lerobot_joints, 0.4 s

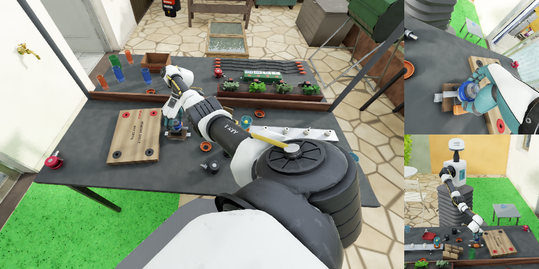R joints 53 18 34 44 -104 -114, 518 -319 887, 0 0 -100, -22 98 0, 47, tips 15 16 125, 24 77 126, 6 77 126, -11 43 56, -22 42 51. Torso joints 437. Base. Head -43 54. Camera 47 -54 1530, 43 -40 -81, -68 -73 0
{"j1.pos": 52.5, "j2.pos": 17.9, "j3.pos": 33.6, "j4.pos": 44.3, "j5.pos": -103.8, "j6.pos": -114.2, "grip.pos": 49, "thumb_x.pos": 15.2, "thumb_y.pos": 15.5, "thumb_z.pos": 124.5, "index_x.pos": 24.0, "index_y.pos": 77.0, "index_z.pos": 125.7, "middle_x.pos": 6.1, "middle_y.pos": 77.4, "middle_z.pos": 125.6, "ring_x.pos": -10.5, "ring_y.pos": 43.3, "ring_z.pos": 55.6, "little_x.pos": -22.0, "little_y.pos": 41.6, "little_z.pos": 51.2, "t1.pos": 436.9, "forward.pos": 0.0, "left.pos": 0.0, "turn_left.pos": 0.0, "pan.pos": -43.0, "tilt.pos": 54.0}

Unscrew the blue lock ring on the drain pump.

{"j1.pos": 50.1, "j2.pos": 18.7, "j3.pos": 38.5, "j4.pos": 46.8, "j5.pos": -103.9, "j6.pos": -109.1, "grip.pos": 52, "thumb_x.pos": 15.3, "thumb_y.pos": 12.2, "thumb_z.pos": 124.5, "index_x.pos": 24.0, "index_y.pos": 80.2, "index_z.pos": 125.7, "middle_x.pos": 6.2, "middle_y.pos": 79.7, "middle_z.pos": 125.7, "ring_x.pos": -10.8, "ring_y.pos": 43.7, "ring_z.pos": 55.3, "little_x.pos": -21.2, "little_y.pos": 40.7, "little_z.pos": 52.0, "t1.pos": 437.0, "forward.pos": 0.0, "left.pos": -0.1, "turn_left.pos": 0.0, "pan.pos": -42.9, "tilt.pos": 54.0}
